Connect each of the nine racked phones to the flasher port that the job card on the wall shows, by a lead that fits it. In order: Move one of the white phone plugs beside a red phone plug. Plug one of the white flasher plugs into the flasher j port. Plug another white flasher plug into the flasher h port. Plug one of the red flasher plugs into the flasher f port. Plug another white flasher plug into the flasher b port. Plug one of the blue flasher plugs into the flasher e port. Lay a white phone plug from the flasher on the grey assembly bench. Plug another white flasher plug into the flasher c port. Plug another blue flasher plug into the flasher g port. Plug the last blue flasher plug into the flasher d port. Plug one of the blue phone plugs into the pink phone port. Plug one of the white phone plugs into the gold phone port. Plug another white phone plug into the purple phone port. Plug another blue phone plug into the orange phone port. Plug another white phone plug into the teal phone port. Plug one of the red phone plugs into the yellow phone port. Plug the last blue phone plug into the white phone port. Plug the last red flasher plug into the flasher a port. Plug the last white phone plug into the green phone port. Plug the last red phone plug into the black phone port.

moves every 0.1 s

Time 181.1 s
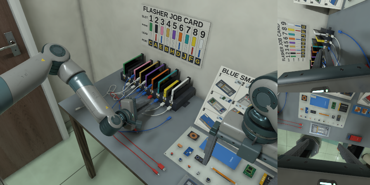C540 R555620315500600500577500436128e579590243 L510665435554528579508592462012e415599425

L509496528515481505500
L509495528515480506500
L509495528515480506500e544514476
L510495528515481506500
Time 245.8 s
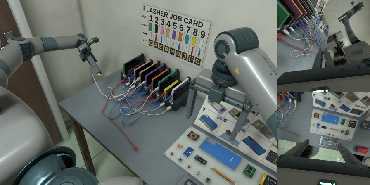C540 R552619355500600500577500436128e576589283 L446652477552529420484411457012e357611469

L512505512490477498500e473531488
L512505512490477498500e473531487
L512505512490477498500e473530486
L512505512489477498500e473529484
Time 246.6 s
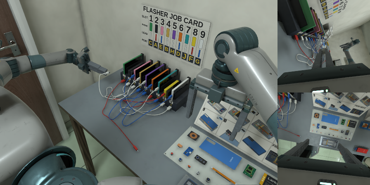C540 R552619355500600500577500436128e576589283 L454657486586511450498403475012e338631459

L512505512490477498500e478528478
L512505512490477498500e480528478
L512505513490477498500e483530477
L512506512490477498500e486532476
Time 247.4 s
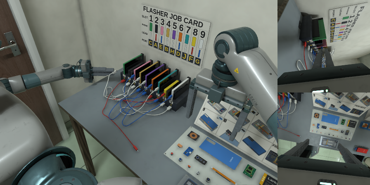C540 R552619355500600500577500436128e576589283 L464662496600500499500400499012e329651444

L521511520e531527496
L516507515e526518500
L509503508e516511500
Le510508499
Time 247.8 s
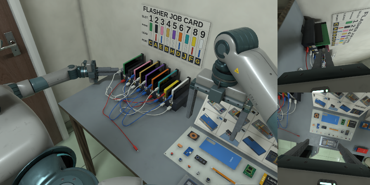C540 R552620356500600500577500436128e576589283 L469665501600500502500400500012e338658443

L501499500
L500499500
Le506507497
hold
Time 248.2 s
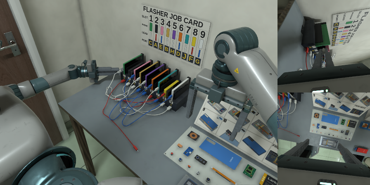C540 R552619355500600500577500436128e576589283 L469665501600500502500400500012e339660442

hold
hold
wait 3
L501499500500499499500
L502499501
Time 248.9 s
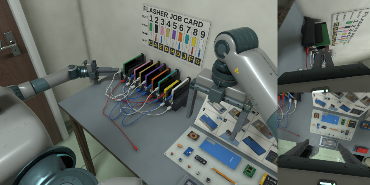C540 R552619355500600500577500436128e576589283 L469665501600500502500400500012e340661441

L504499504501498499500
L505499506501497499500
L507499507
L507499507
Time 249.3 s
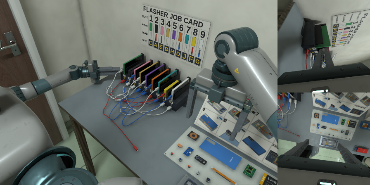C540 R552619355500600500577500436128e576590283 L471665503600499505499400499012e342662441

L508499507
L507499507
L506499508
L506498507
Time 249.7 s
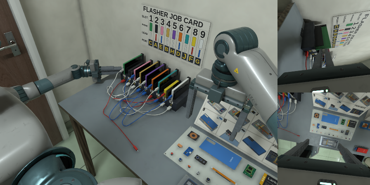C540 R552619355500600500577500436128e576590283 L473665505600499504499400499012e345663442

hold
hold
L502499504
L500498502
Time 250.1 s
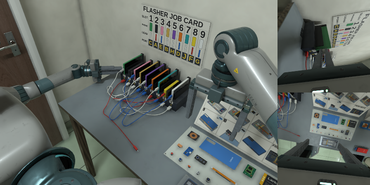C540 R552619355500600500577500436128e576590283 L473665505600499503499400500012e345662443

L499498500
L498498498
L498498498
hold
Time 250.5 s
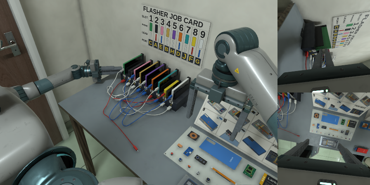C540 R552620356500600500577500436128e576590283 L473665505600499505499400500012e344663442

hold
hold
L499499498501500499500
hold
hold
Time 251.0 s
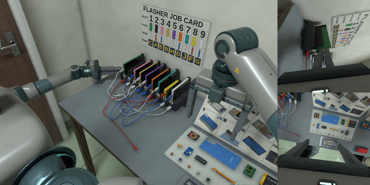C540 R552619355500600500577500436128e576589283 L472665505600499505499400499012e344663442

L499498499500500500514
L499498499500500500509
hold
hold
L496499499500501500500
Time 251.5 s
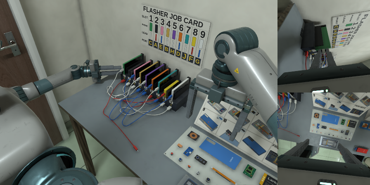C540 R552619355500600500577500436128e576589283 L472665505600499505499400499021e344663442

L489498499501502501500
L481497499502505503500
L475495499503508504500
L477493498506512506500
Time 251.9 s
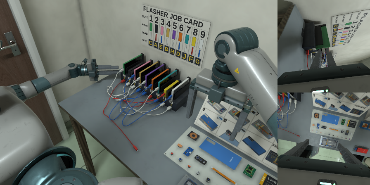C540 R552619355500600500577500436128e576589283 L467664505600501501501400497021e341660443

L484491498508516507500
L492489499511518508500
L497489499512520509500
L499488498513520509500
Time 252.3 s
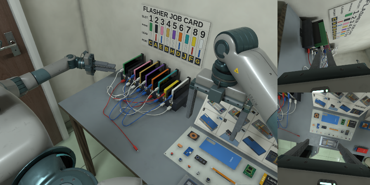C540 R552619355500600500577500436128e576590283 L463662504598511482508401485021e344652450

L500489495513520509500
L501490489513519508500
L503491481514519507500
L506493471515519506500e519482514
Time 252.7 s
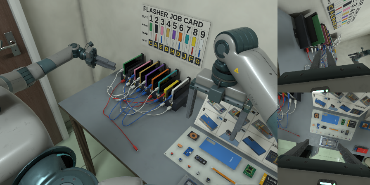C540 R552619356500600500577500436128e576589283 L464659503591522465512405470021e353644457

L509495461516519504500e513487509
L512496450516519503500e508492505
L513497441516519501500e504497502
L515498436516519500500
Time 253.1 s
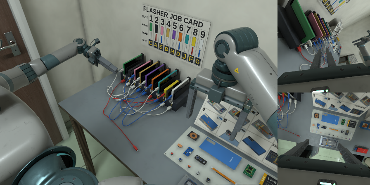C540 R552619355500600500577500436128e576589283 L468657487579535450506414449021e355641460

L515499434517519500500
L516499433517519500500
L515499432517519500500
L515499432516519500500
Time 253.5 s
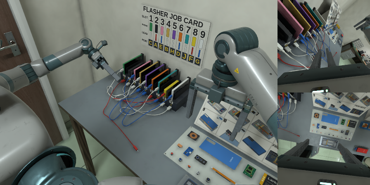C540 R552619355500600500577500436128e576589283 L474657464567547442494426433021e357641460

L515498432516519500500
L516498432516519500500
L516499433516519500500e530498505
L515499433516519499500e534496506
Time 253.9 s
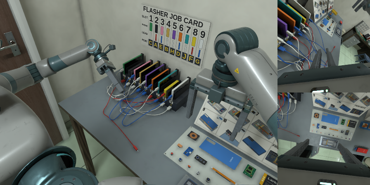C540 R552619355500600500577500436128e576589283 L479657442553558439478440423021e364641461

L515499433516519500500
L515499433516519500500
L515499434517519499500
L514503436516519499500
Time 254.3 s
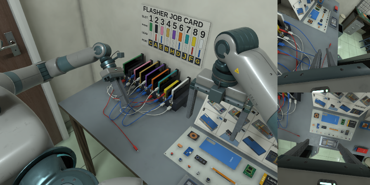C540 R552619355500600500577500436128e576590283 L485657419540570441460455420021e378640463

L513507441516519498500
L512513447515518496500
L510519453515518495500
L508527459515518493497
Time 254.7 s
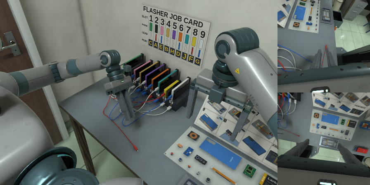C540 R552620355500600500577500436128e576590283 L489660402531579447444470423021e394640461

L507533465514519492500
L506537470513519491500
L505538474512518491500
L504533478511515491500
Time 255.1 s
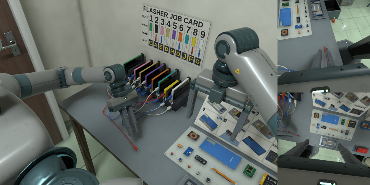C540 R552620355500600500577500436128e576590283 L492674389527585454424490436018e403645457

L502524484509511493500
L501515490506507495500
L500508495
hold
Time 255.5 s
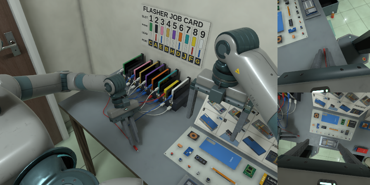C540 R552620355500600500577500436128e576590283 L494681385528586459417500444018e405648454

hold
hold
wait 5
L498504499
L498509498
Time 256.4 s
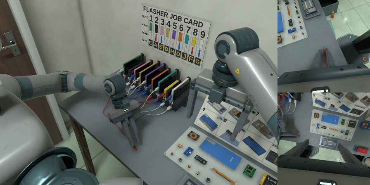C540 R552620355500600500577500436128e576590283 L494681385528586459417500444018e405648454

L498513497
L499514498500501500500
L499512499
L499508499
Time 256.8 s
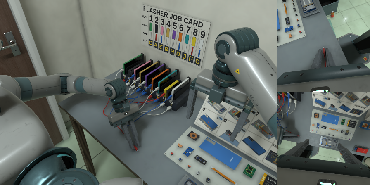C540 R552620355500600500577500436128e576590283 L493686384528587458417500444018e404651453

L498504499
hold
hold
L499500500500500500482
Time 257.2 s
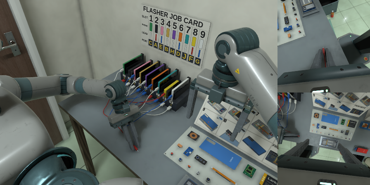C540 R552620355500600500577500436128e576590283 L493687384528586458417500444018e403651453

hold
hold
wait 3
L497491501500496500500
L494481504500491500500
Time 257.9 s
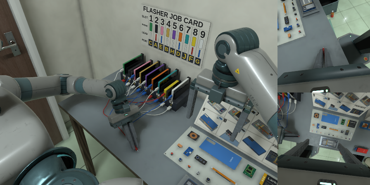C540 R552620355500600500577500436128e576590283 L493687384528586458417500444008e403651453

L488468511500485500500
L482460517500481500500
L478457522500478500500
L476457524500477500500
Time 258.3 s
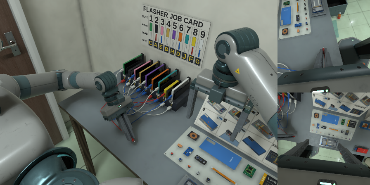C540 R552620355500600500577500436128e576590283 L489675389536587465431500428008e398646457

L477460528500476500500
L477464531500476501500
L478468536500476501500
L478471541500476500500
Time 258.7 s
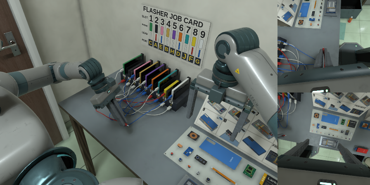C540 R552620355500600500577500436128e576590283 L481662399544587477454500411008e390639462

L478474544500476500500
L478476546500476500500
L479476546500477500500
L479477546500477500500
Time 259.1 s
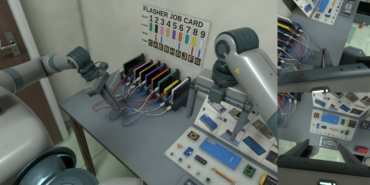C540 R552619355500600500577500436128e576590283 L474654415549587490480500402008e379632466

L479476545500476500500
L479477546500476500500
L481481546500476500500
L484487548500476500500
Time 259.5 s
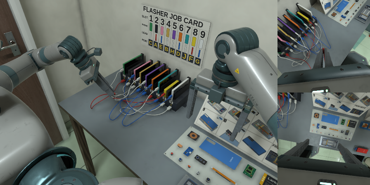C540 R552619355500600500577500436128e576590283 L467646430550587503508499400008e369626468

L488495549501476500500
L492503551501476500500
L495510551501476501500
L497514552500475500500
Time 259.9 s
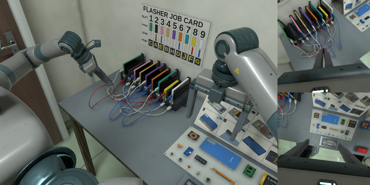C540 R552619355500600500577500436128e576590283 L464646445548587515532499405008e363624467

L498515552501475500500
L498516552501476500500
L500517551501478500500
L503519550501480500500
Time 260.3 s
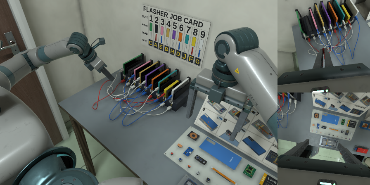C540 R552619355500600500577500436128e576590283 L464652465540587529560500420008e362626466

L510521549501484500500
L516524546501488500500
L522525543
L525525538
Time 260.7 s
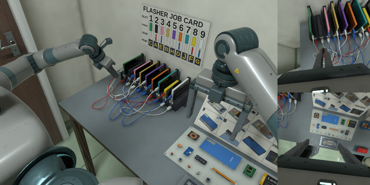C540 R552619355500600500577500436128e576590283 L468660482534587535572500430008e366630466

L525521532
L522517525
L516511516
L510507509
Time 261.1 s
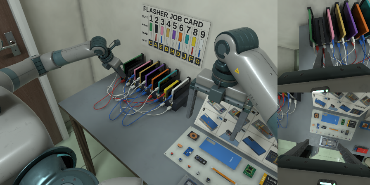C540 R552620355500600500577500436128e576590283 L476667491534587536572500431008e371633465

L505503504
L502501502
hold
hold
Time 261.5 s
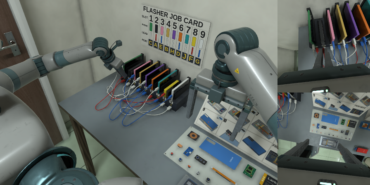C540 R552619355500600500577500436128e576590283 L477668493534587536572500431008e372633465

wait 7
L501499501
L502500502
L505500504
L506500505
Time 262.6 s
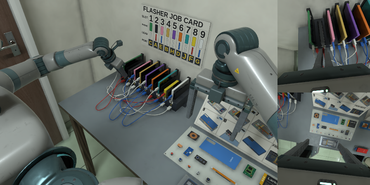C540 R552619355500600500577500436128e576590283 L478668493534587536572500431008e373633465

L507499506
L508499507
L507498507
L507498507
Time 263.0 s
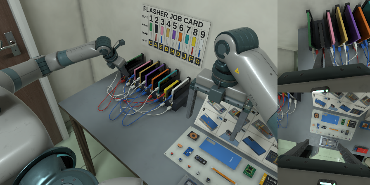C540 R552619355500600500577500436128e576590283 L480668495534587535572500431008e376633465

L507499507
L506499507501499498500
L505499505
hold
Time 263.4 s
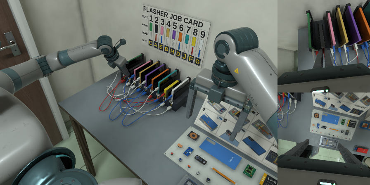C540 R552619355500600500577500436128e576590283 L481668496533587535572500431008e377633465

L503499503
L501499502
L499499500
L498499498
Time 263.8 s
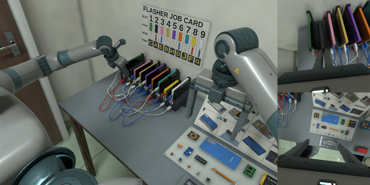C540 R552620355500600500577500436128e576590283 L481668496534587536573500431008e377633465

hold
L498498498
hold
hold
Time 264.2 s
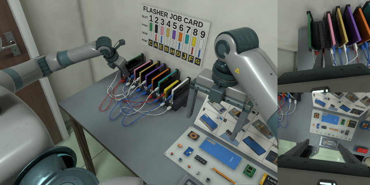C540 R552620355500600500577500436128e576590283 L481668496535587536573500431008e376633465

hold
L499499499
hold
L499499499500500500514
L499499499500500500509
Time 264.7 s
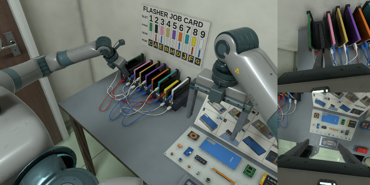C540 R552619355500600500577500436128e576590283 L481668496535587536573500431010e376633465

hold
hold
L499498499
L497492498
L494484495501500500516
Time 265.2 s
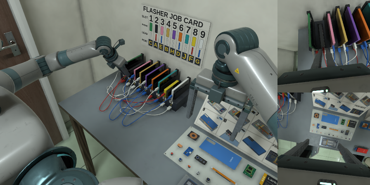C540 R552620355500600500577500436128e576590283 L481667495535587536573500431017e376633465

L485473490502500498500
L476464485503500497535e478486504
L465459481504500495500e465484503
L458456479506500494528
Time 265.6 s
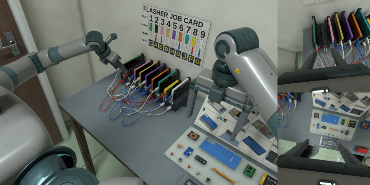C540 R552619355500600500577500436128e576589283 L472655491538583540573500431078e369629466

L454458478506500494500
L455461478506500494509
L464468482505500495500
L475477487504500496500
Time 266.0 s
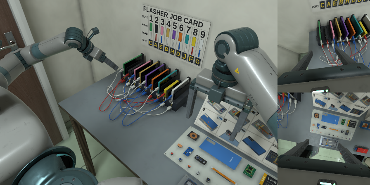C540 R552619355500600500577500436128e576589283 L460644484543578545573500431100e353624466

L486487493
hold
hold
hold
